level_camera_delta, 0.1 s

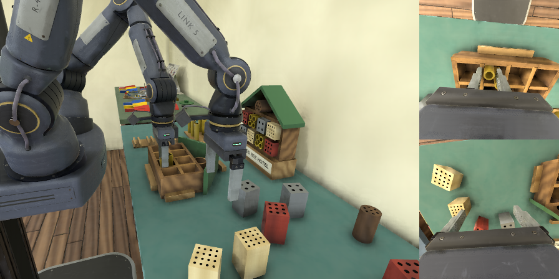R 36 265 456, 0 100 0, -37 -1 93, 110. L -133 335 685, 0 100 0, -37 0 93, 32. Base. Camera 1201, 2 35 94, 100 -4 0

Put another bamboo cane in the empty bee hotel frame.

R500500500 L500500500500500500506 B500500500
